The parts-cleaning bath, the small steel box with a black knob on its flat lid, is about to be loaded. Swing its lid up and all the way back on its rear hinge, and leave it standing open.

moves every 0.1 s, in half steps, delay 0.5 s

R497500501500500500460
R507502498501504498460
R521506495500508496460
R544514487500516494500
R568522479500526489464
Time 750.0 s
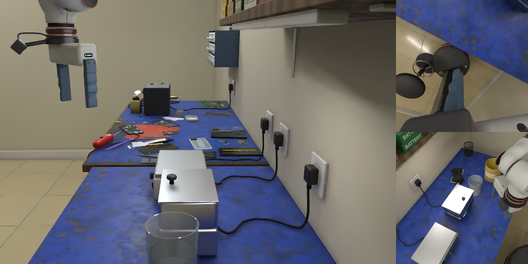C515 R425536455500600500573500431096e403460397

R585526474501530485500
R589528474502532484500
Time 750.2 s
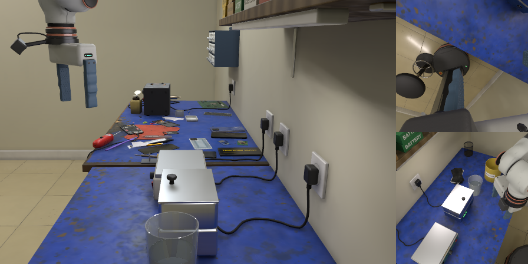C515 R426536455500600500572500430095e403461396

R589528474505534482500
R587528473505534482500
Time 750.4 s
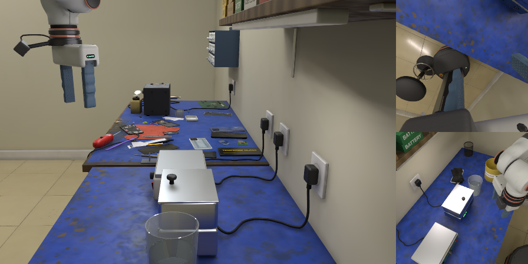C515 R430537454502600500568499427055e405463395

R587530473504532484500
R587534473506532485500
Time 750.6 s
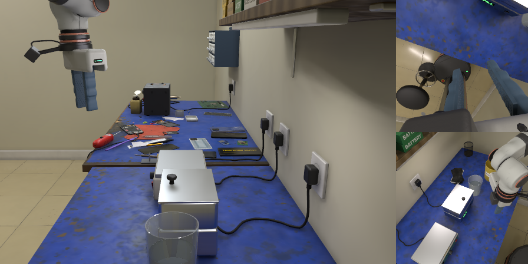C515 R440540451507600500559496419042e408467394

R584538476506532483500
R581544477506532483500
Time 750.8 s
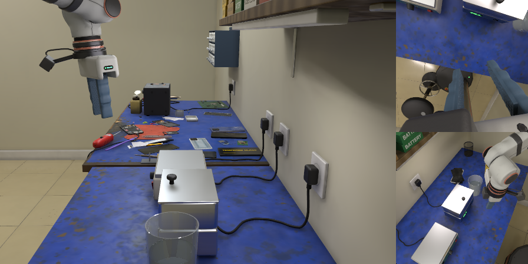C515 R450543448513599501548495413042e410471393

R571546482508530484500
R558548488508526484500
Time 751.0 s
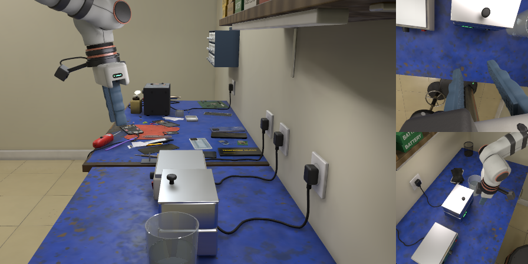C515 R459547445518598501537494407042e412474394

R539540493507520488500
R522528498505514493500
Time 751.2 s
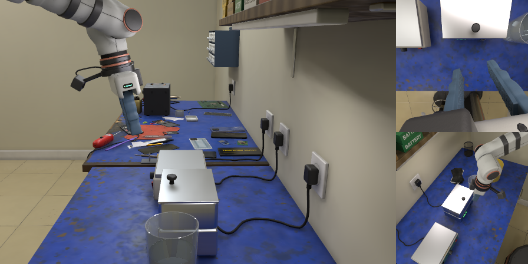C515 R469551442523597501525495403042e414476396

R508514501502508494500
R502504501
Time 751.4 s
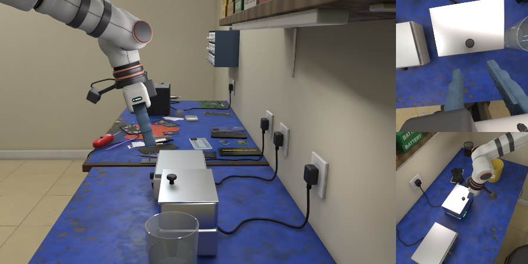C515 R477557440528596501514497401042e416478398

hold
hold
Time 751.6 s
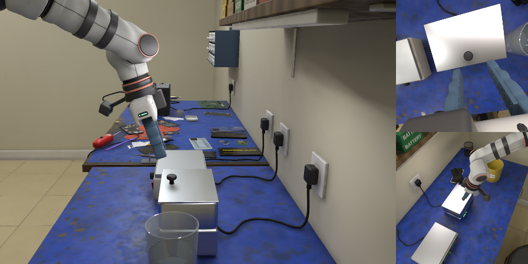C515 R482562439532595501506499400042e418480401

hold
hold
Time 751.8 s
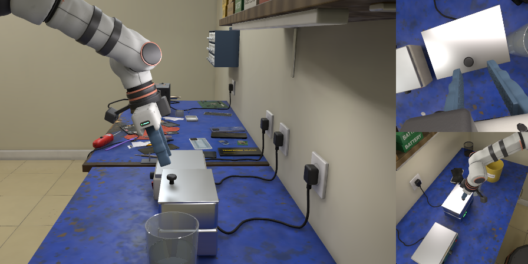C515 R483564439534594501503500400042e418481402

R496498500
R495498502
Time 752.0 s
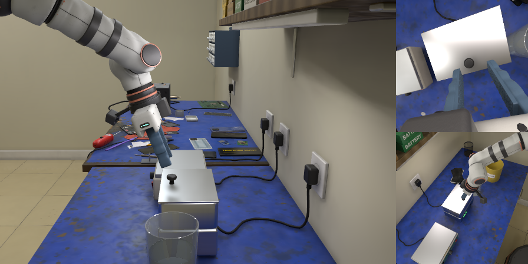C515 R483564439535594501502500400042e418481402

hold
R496498500
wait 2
R504510501
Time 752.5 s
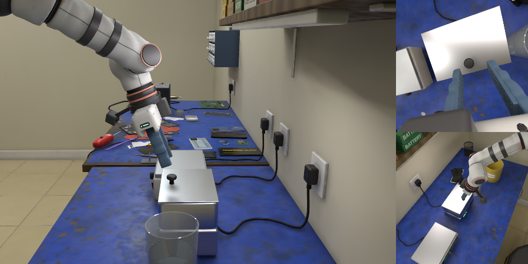C515 R483564439535594501502500400042e418481402

R513530501500498500500
R515540499
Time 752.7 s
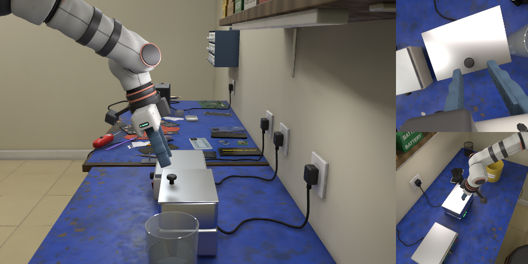C515 R483564439535594501502500400042e418481402

R515540499
R510532497
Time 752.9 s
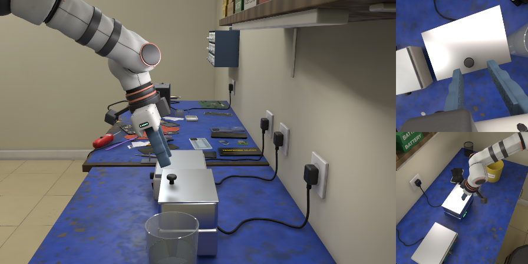C515 R483564439535594501502500400042e418481402

R503518497
R501506496
